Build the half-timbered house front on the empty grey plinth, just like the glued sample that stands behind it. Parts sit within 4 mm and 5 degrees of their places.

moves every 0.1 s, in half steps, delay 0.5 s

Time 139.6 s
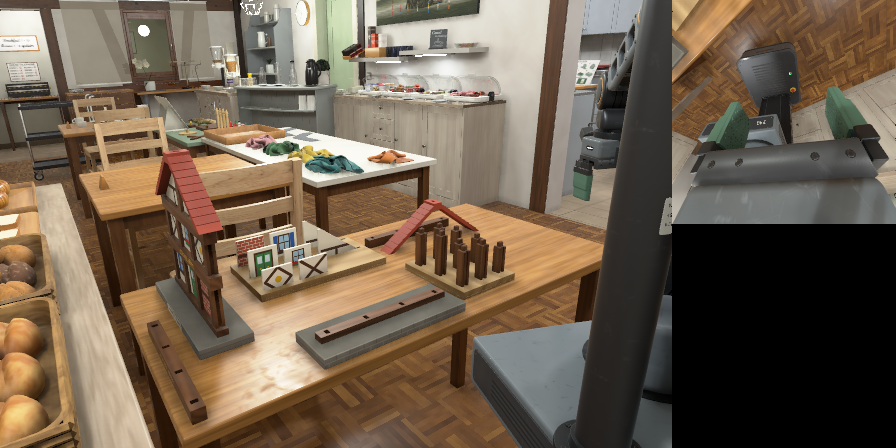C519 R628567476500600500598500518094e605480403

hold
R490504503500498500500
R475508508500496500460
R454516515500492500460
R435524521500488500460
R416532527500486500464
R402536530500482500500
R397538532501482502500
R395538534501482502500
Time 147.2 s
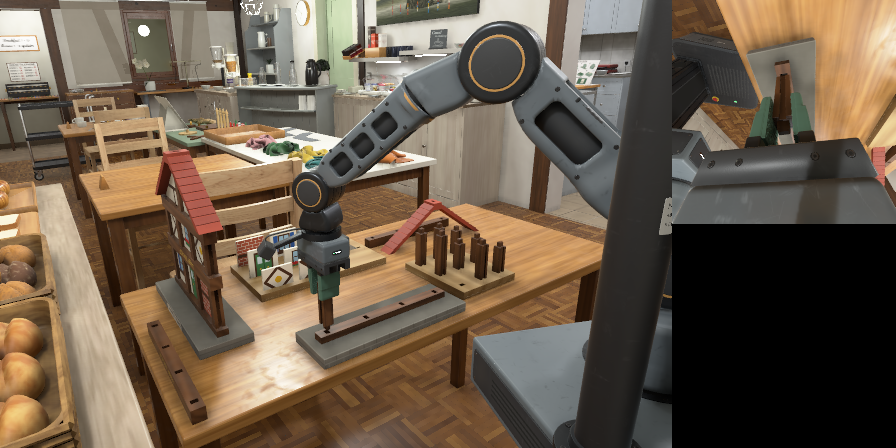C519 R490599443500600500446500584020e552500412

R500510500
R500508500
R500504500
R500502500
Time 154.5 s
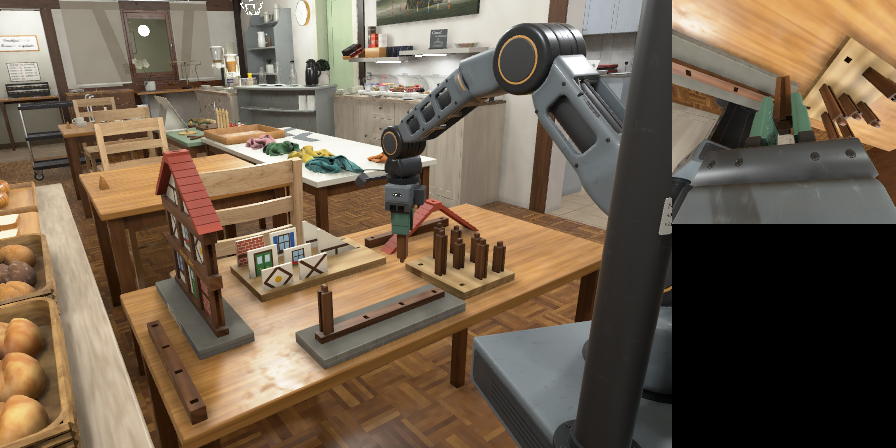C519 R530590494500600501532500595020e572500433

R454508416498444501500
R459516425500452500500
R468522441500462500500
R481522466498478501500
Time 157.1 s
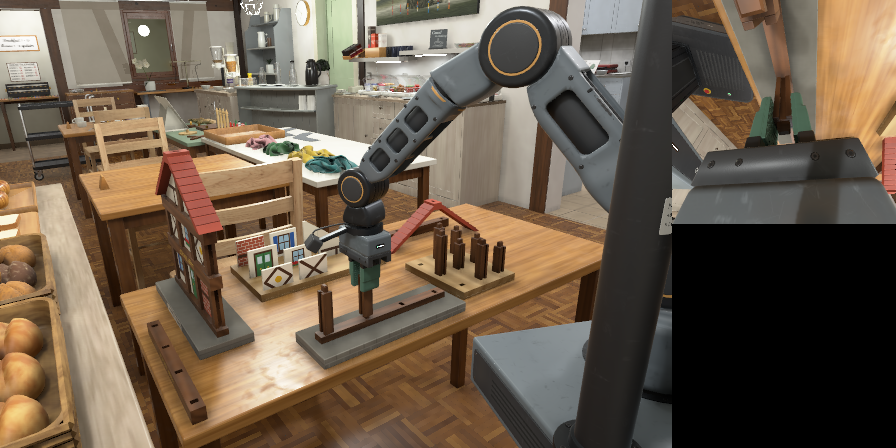C519 R509602455500600500446500584020e561496417

hold
hold
hold
hold
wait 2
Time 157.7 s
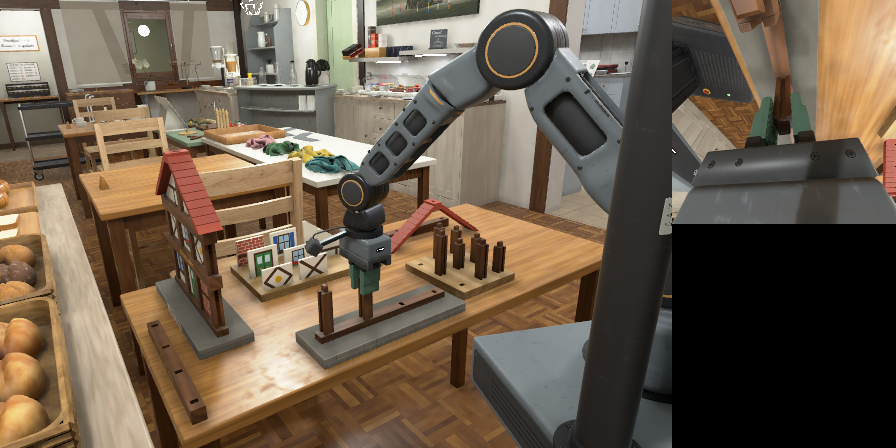C519 R509603455500600500446500584020e560497417

hold
R500480500
R500460500
R505440503500502500500
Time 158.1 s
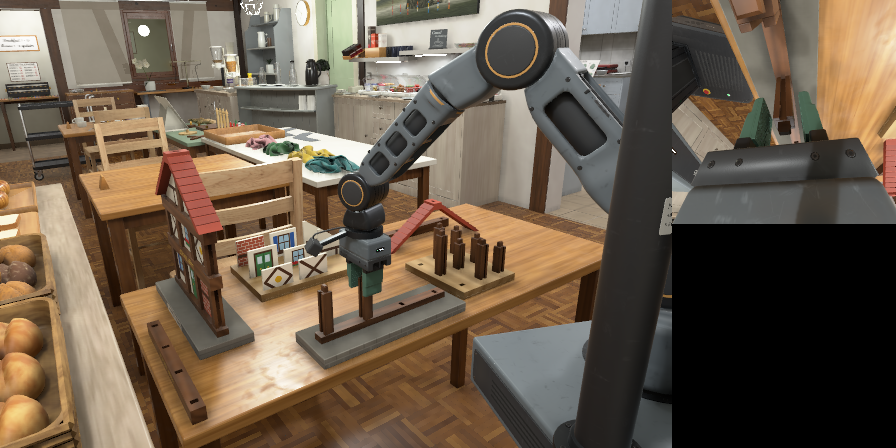C519 R509603455500600500446500584036e560497417

R513432506500508500500
R526438517500518500500
R543458528500528500504
R561478543500540500500
R576494553500548500500
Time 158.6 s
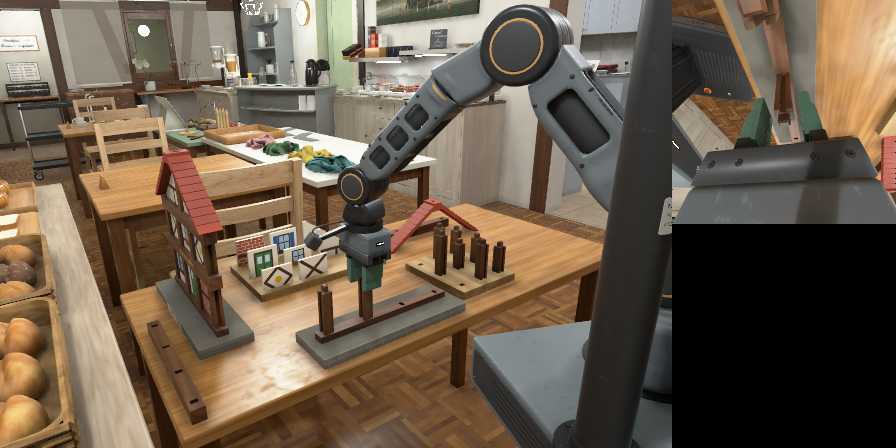C519 R509599455500600500446500584036e562495416

R587504560500554500500
R590506561500558500500
R590508561499558498500
R590508561499558498500
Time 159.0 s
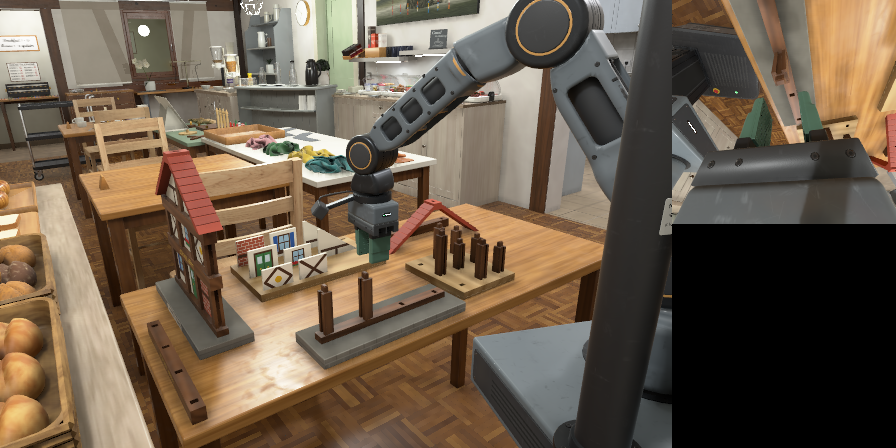C519 R514587459499600500457500590036e569490413

R588508562500558500500
R590508561500558500500
R590508561499556498500
R587506560499556498500
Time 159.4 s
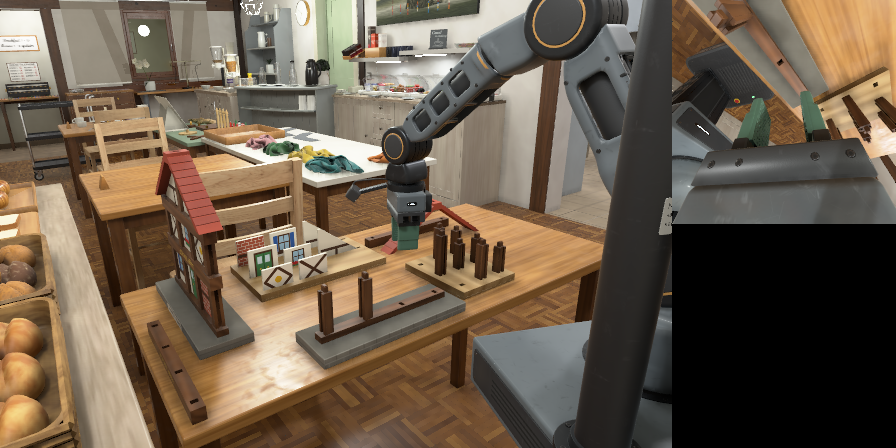C519 R531587471499600500495500600040e577488417

R587506560502556499500
R587508560502556499500
R574514552499548498500
R557520540499538498500
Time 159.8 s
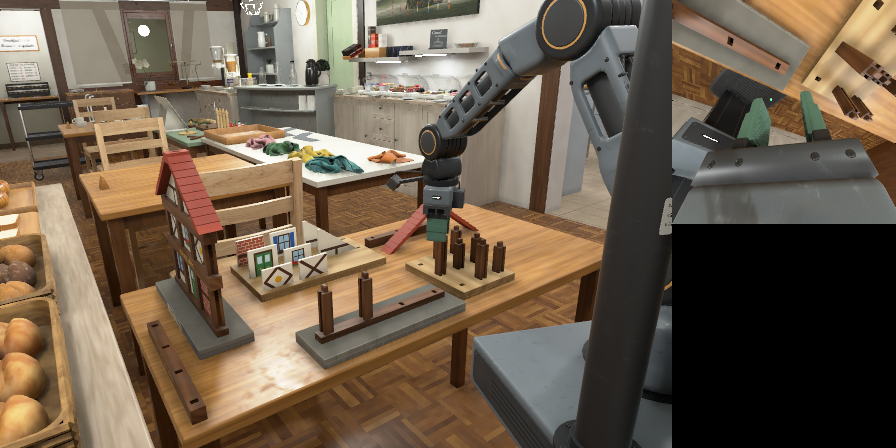C519 R551588484499600500538501593040e583489422

R535522524500524500500
R514518512502510499500
R503510503
R500506500
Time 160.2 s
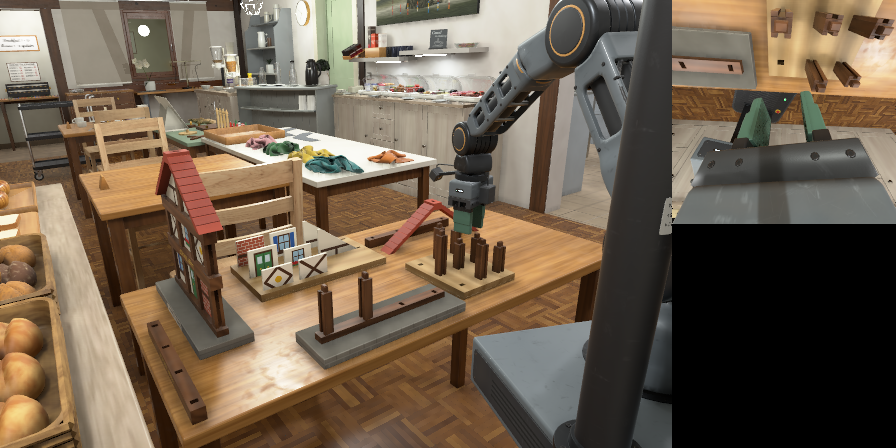C519 R570590497499600500572501569040e589492429

hold
hold
R500500500
hold
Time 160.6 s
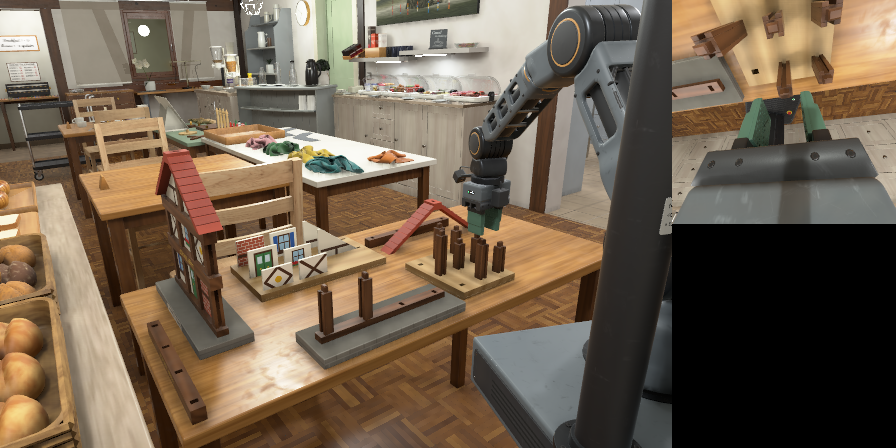C519 R578594503499600500584501554040e592495435

R500502500
R500516500
R500532500
R500542500
R500544500
R500536500
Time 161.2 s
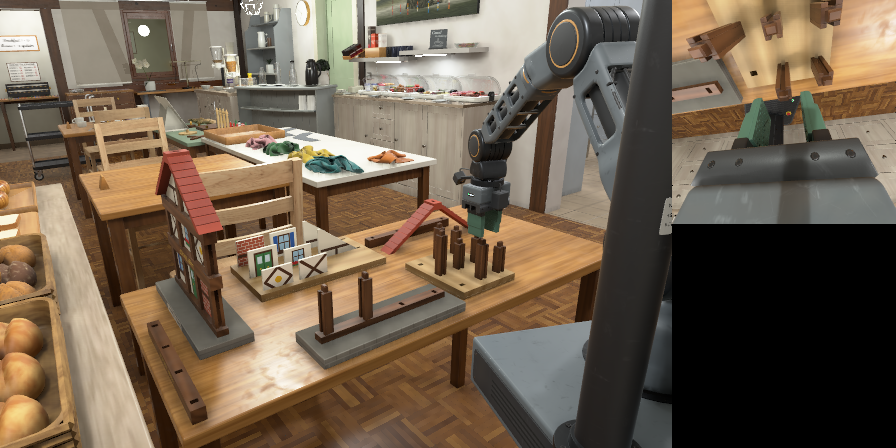C519 R578595503500600500584500554040e592495435

R500526500500500500460
R500518500
R500512500
hold
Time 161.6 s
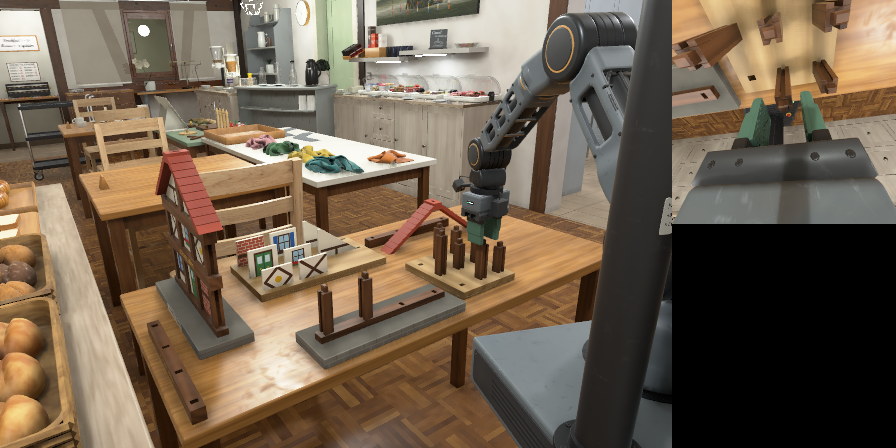C519 R578601503500600500584500554040e591498437

hold
hold
hold
hold
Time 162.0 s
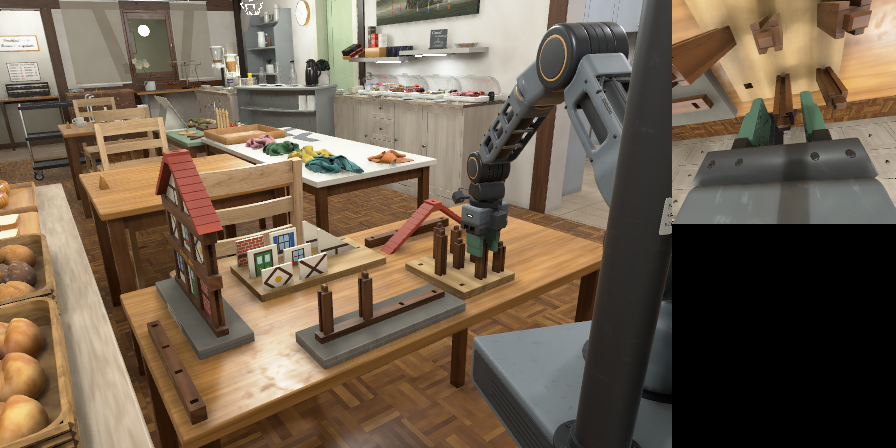C519 R578607503500600500584500554040e590500440

hold
R500480500
R498460501
R492442494500494500500
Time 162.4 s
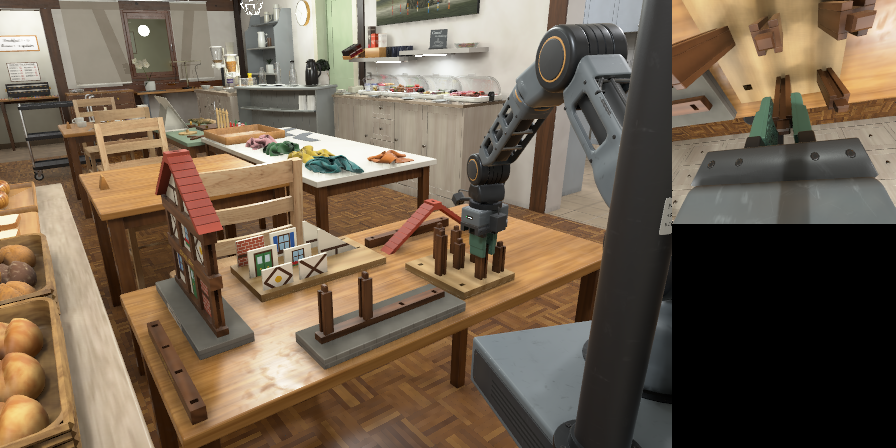C519 R578608503500600500584500554020e590501441

R481434487500484500500
R464446474500468500500
R448464462498454501500
R439484457498446501500
R437496455500442500500
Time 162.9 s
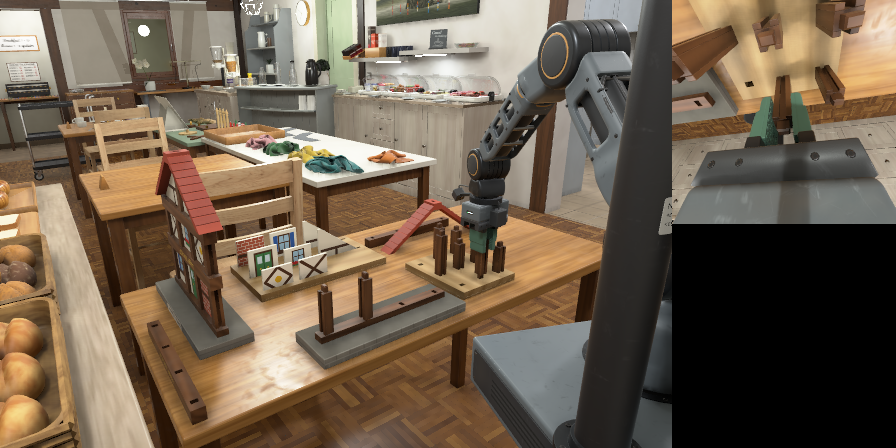C519 R578603503500600500584500554020e591499439

R434500452500440500500
R434500452500440500500
R434500454500442500500
R433500455498440501500
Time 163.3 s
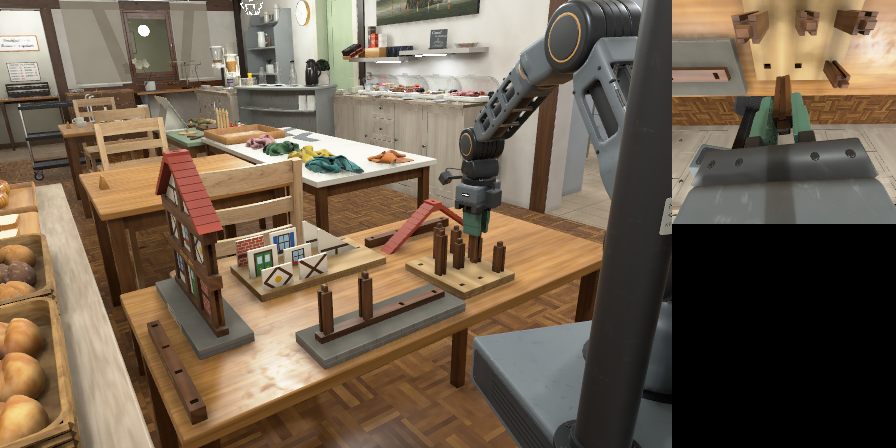C519 R571592498500600500570500571020e589493431

R432498453498440501500
R434500452500442500500
R434500454500442500500
R434502454498442501500
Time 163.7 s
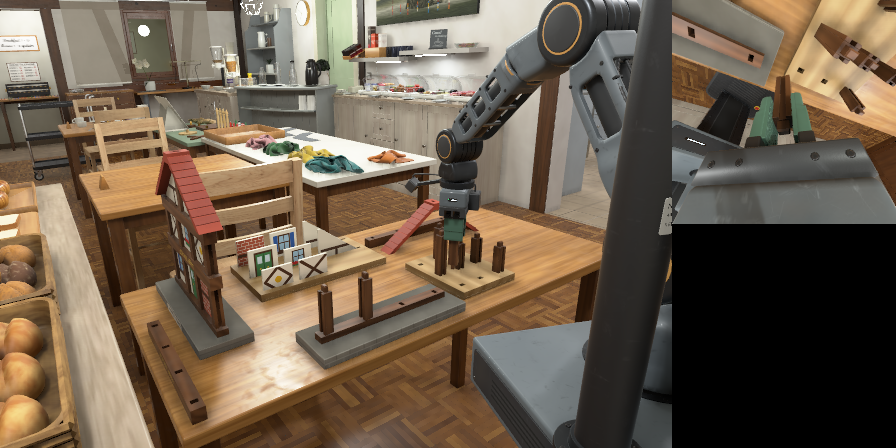C519 R557592488500600500533500594020e584490425

R440512459498446501500
R448520464500454500500
R467522477501470502500
R486518490501486502500
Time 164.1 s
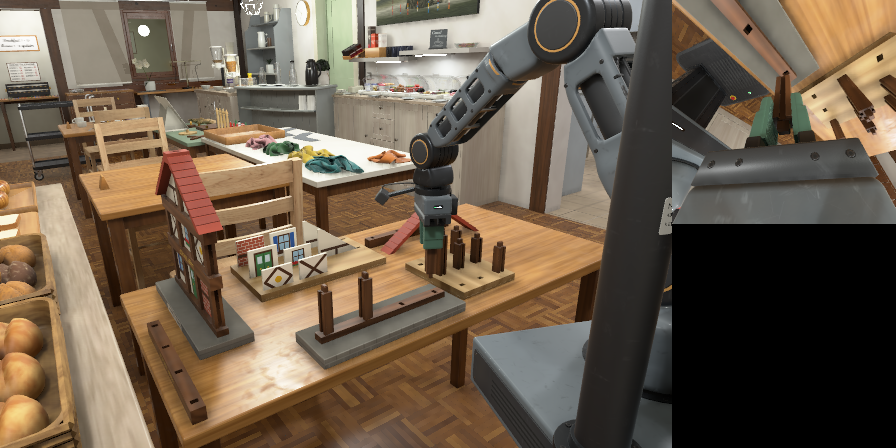C519 R542592478500600500489500599020e579490421

R497512497
R500506500
R500502500
hold
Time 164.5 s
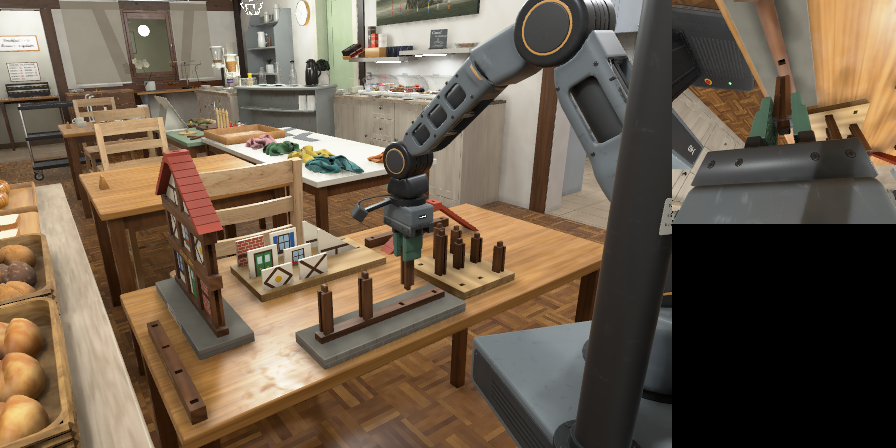C519 R529594469501600499451501587020e573491419

hold
R500502500
R500506500
R500510500
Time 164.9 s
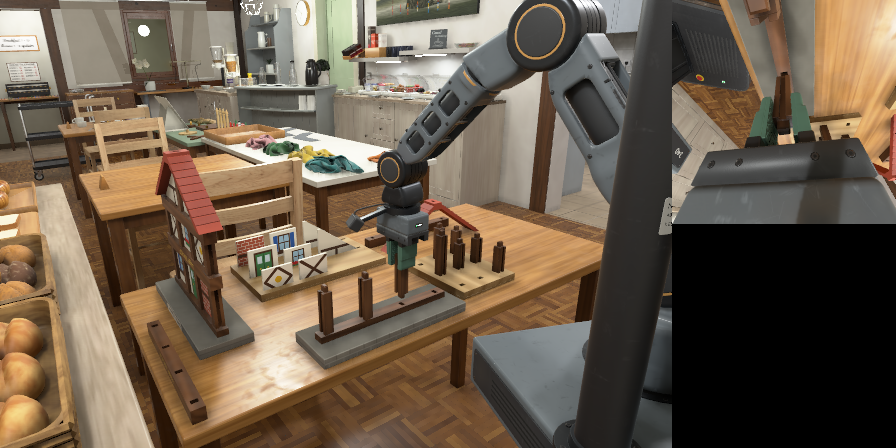C519 R528597467500600500446500584020e571492419

R501510502
R503510501
R502510499
R500510500
R500510500
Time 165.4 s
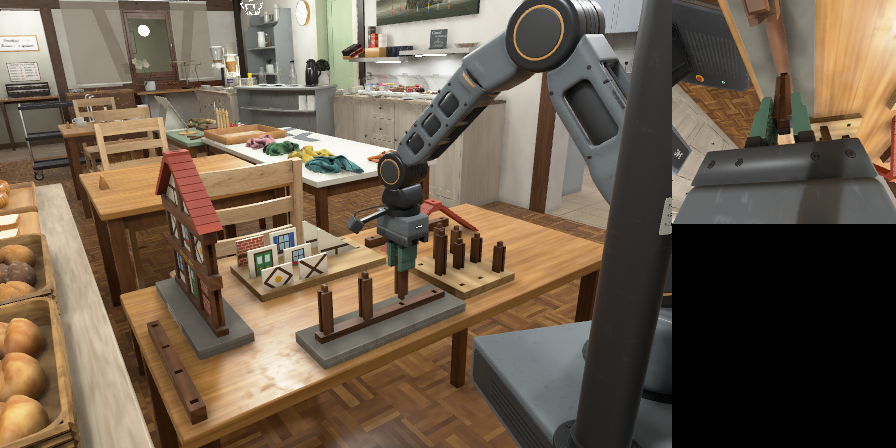C519 R528598468500600500446500584020e571492420

R500510500
R500510500
R500510500
R500510500
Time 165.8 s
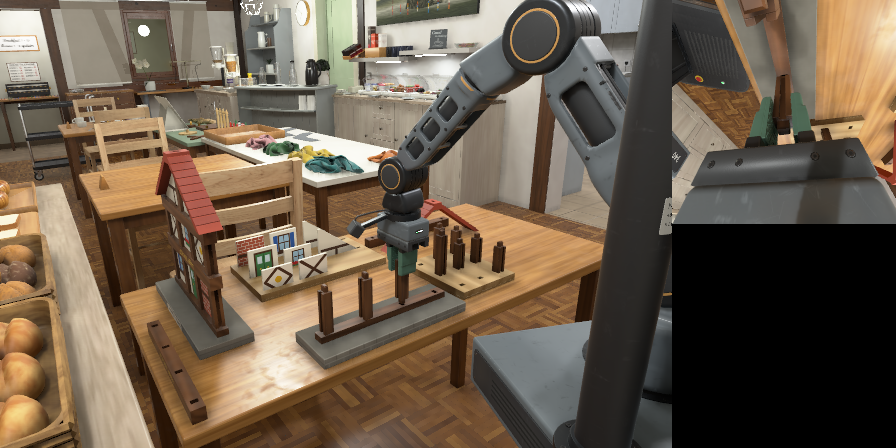C519 R528600468500600500446500584020e570493421

R500506500
R500502500
hold
hold
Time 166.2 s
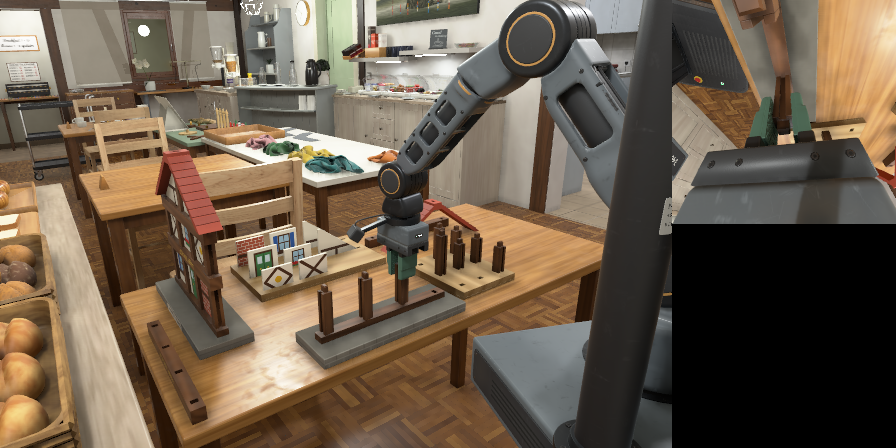C519 R528602468500600500446500584020e570494422

R500502500500500500516
R500500500
hold
hold
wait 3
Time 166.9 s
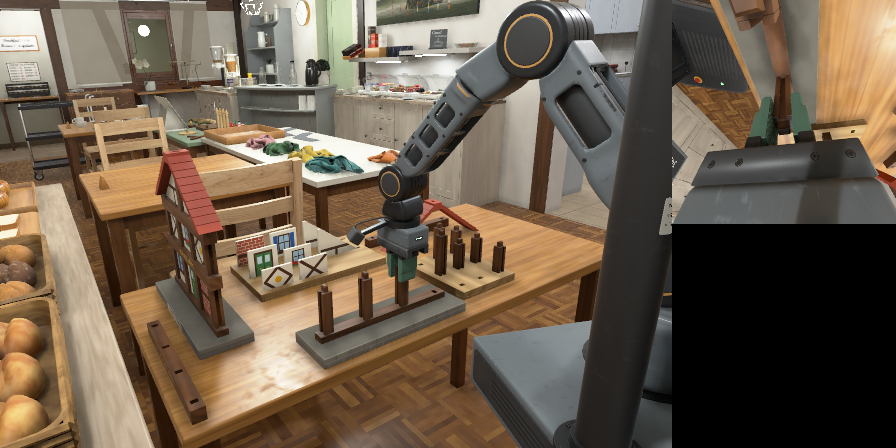C519 R528603468500600500446500584020e569494422

hold
R500482500
R500460500
R504440505500504500500
R507432515500510500500
R517440532500522500500
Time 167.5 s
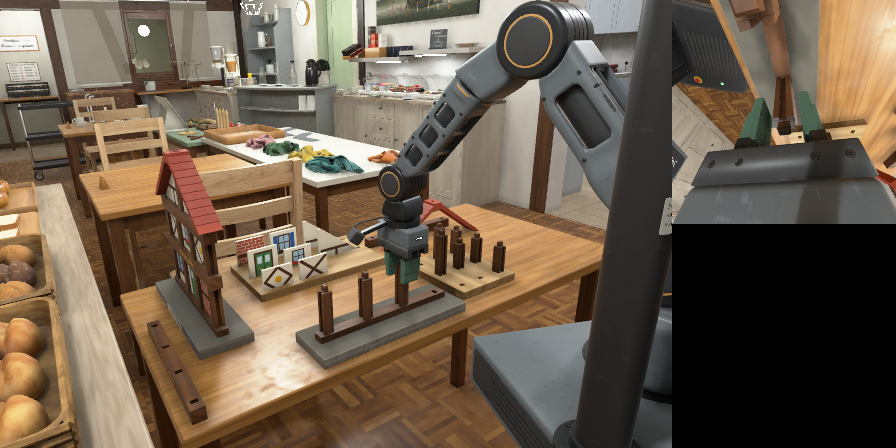C519 R528603468500600500446500584036e569494422

R524456549500534500504
R533478567498546501500
R538492578498554501500
R542500583500558500500
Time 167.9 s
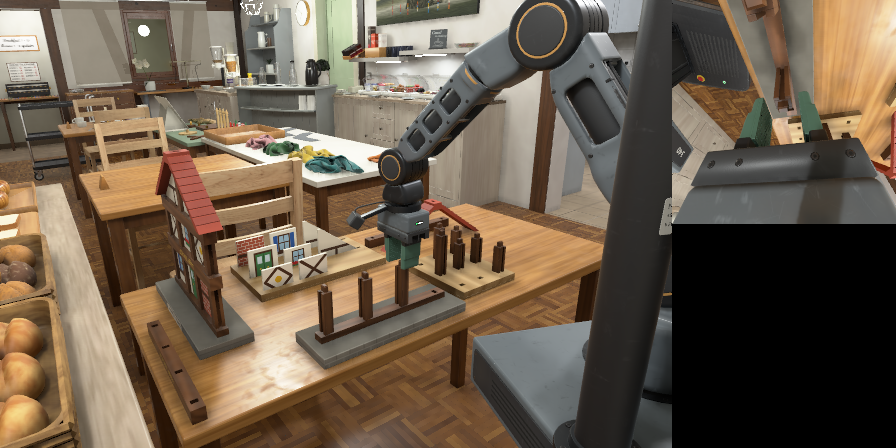C519 R528594468500600500448500585036e572491419

R542500583502558499500
R540500584499558498500
R540500584500558500500
R540502584502558499500
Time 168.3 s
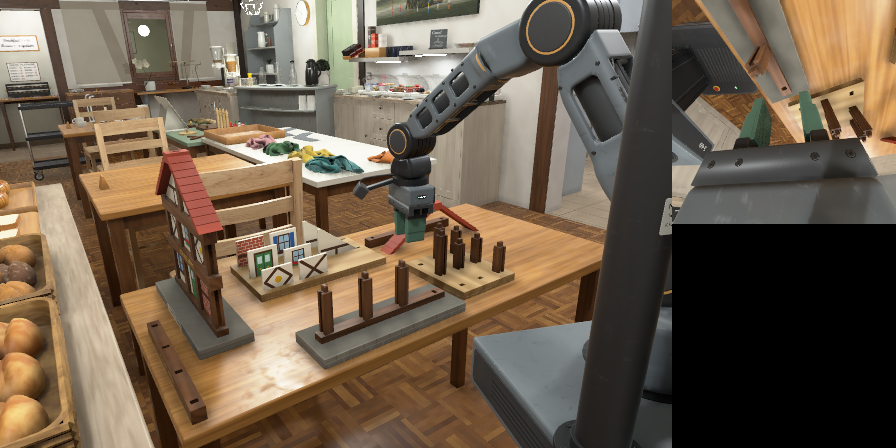C519 R534586480499600499474501597040e576490420

R541500581502556499500
R540500584500558500500
R541502586500558500500
R539506582502556499500
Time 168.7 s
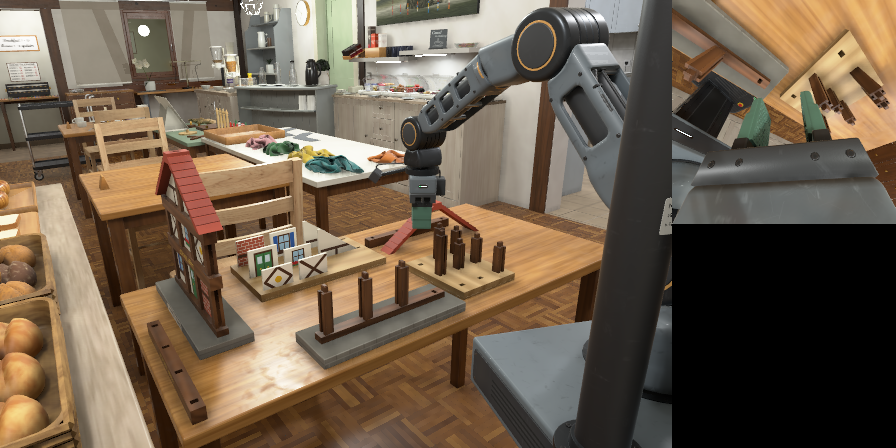C519 R542586498500600499517501598040e577496430

R538512578502554499500
R531524561500542500500
R520538542500528500500
R509534522502516499500
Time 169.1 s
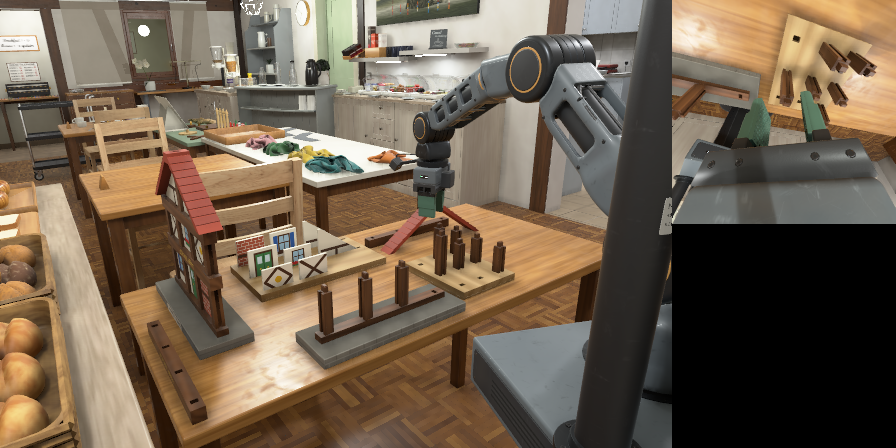C519 R551586516500600499557501582040e579504441

R502524508
R500512500
R500508500
hold
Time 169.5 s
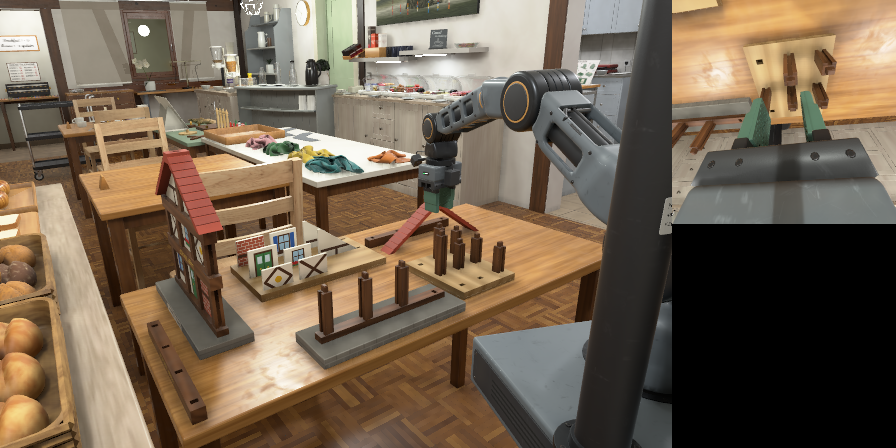C519 R558590531500600499582501557040e582516452

hold
hold
R500516500
R500532500
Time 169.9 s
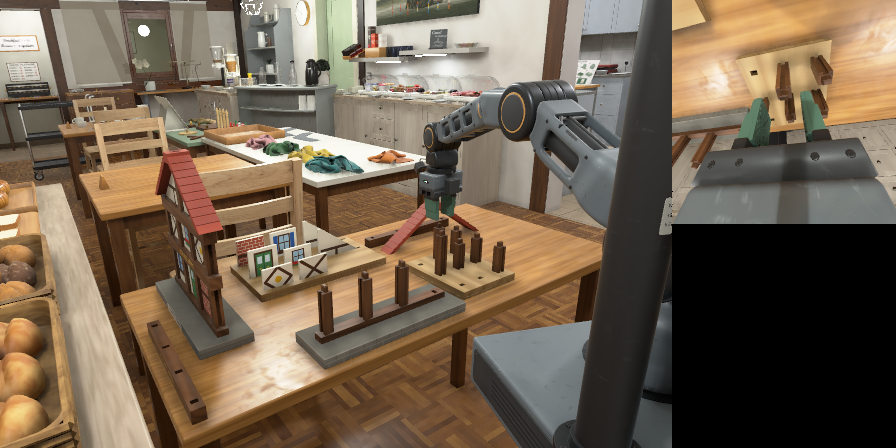C519 R559595533500600500585500553040e582521454

R500544500
R500544500
R499538498500502500500
R499528498500502500460
R500516500
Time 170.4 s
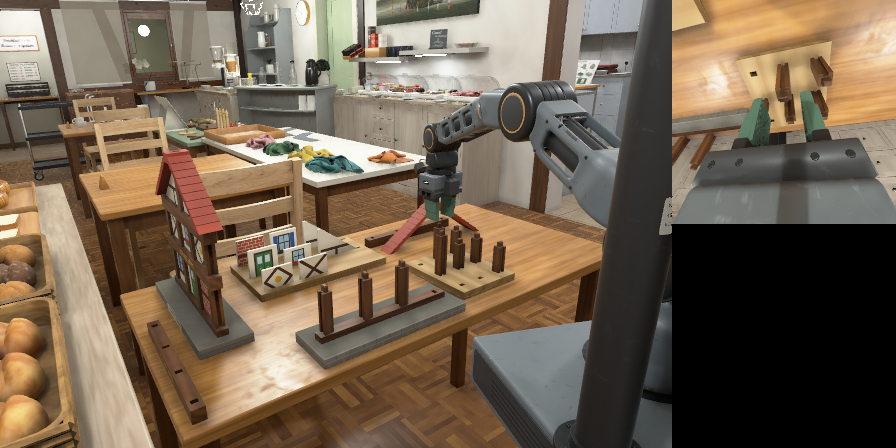C519 R559596533500600500584500554040e582522455

R501510502
hold
R500502500
hold
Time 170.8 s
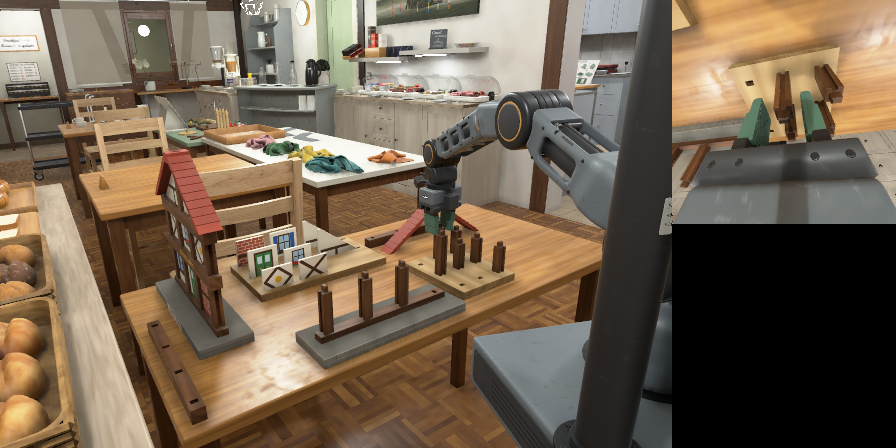C519 R559605533500600500585500553040e581525456

hold
hold
hold
R499482498
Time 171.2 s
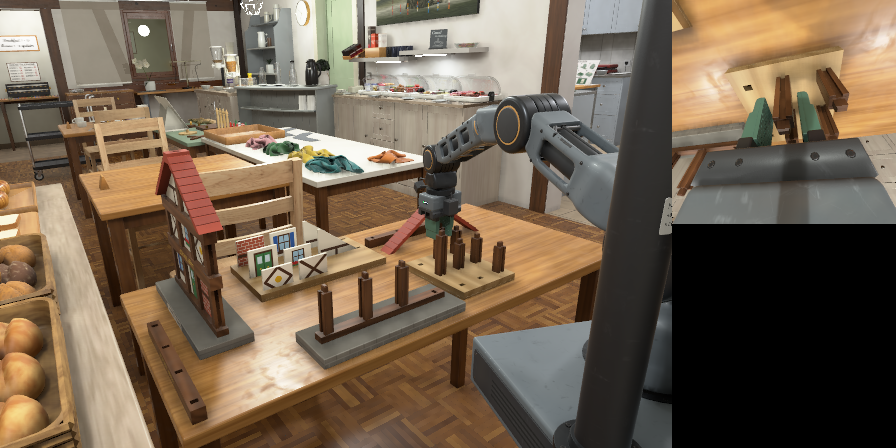C519 R559608533500600500585500553029e581526457

R499458498
R500428500
R502406499
R502388499
R501384497498498501500
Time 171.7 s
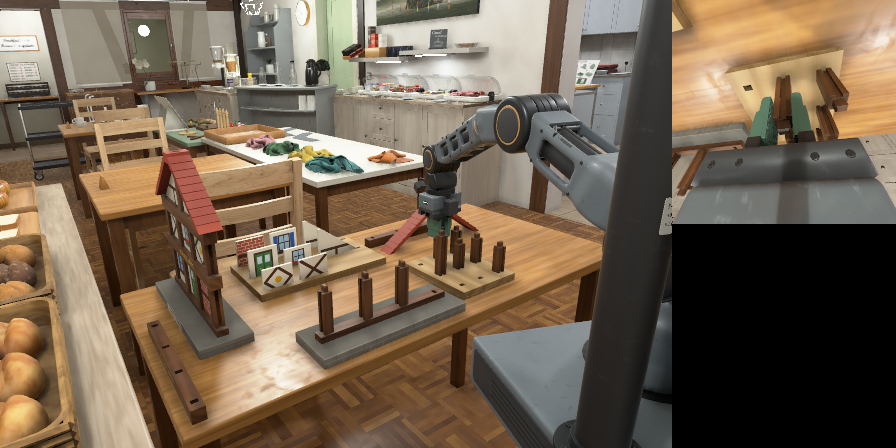C519 R559608533500600500585500553020e581526457

R498398488498490501500
R494422477500480500500
R488446458500464500500
R485466442500452500500
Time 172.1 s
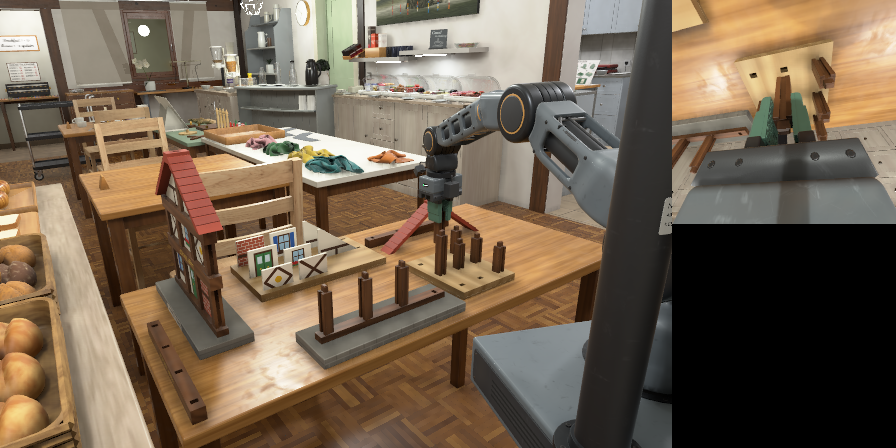C519 R559594533500600500585500553020e582520454

R485486434500446500500
R484496432500442500500
R484502432500440500500
R484502432500440500500
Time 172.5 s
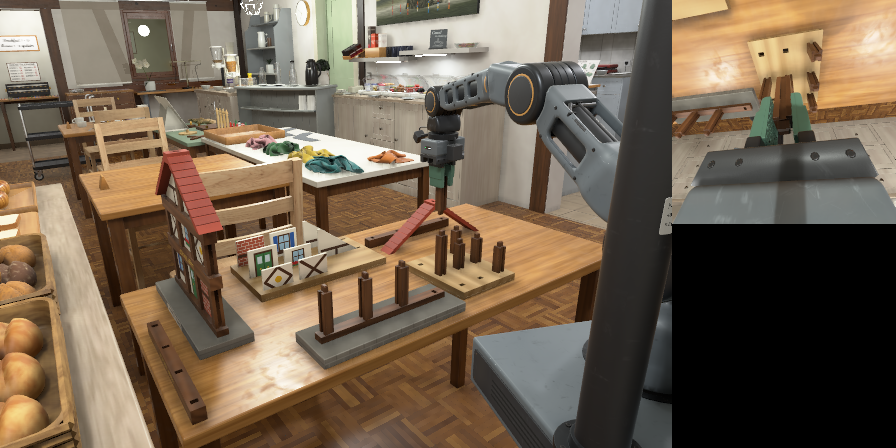C519 R559572530500600500581500559020e583512449

R483502430497440499500
R483500430497442499500
R482500432500442500500
R484502432500442500500
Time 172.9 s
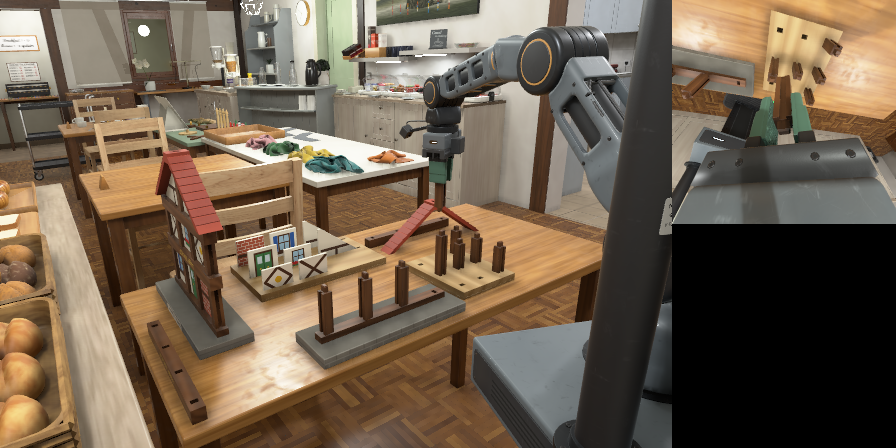C519 R555568517500600500552500585020e583500438

R484504432500442500500
R485510434498442501500
R484526440498448501500
R486546452500458500500
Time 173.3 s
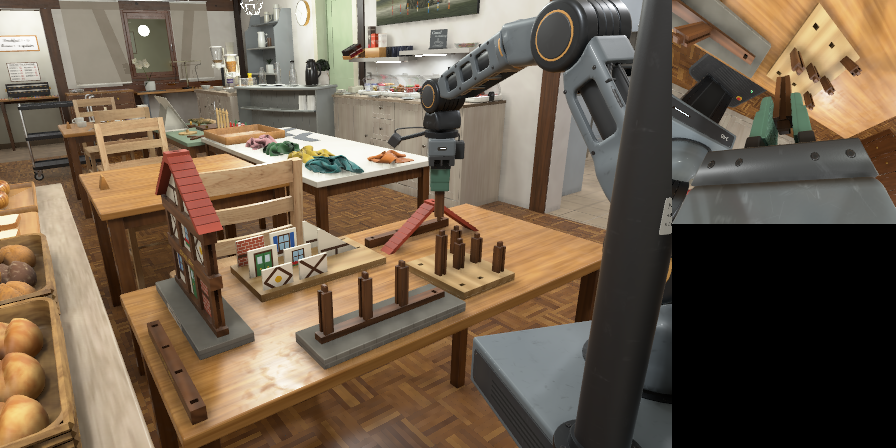C519 R552568502500600500510500600020e584492427

R492570469500474500500
R498590486500486500500
R499592496
R498578501
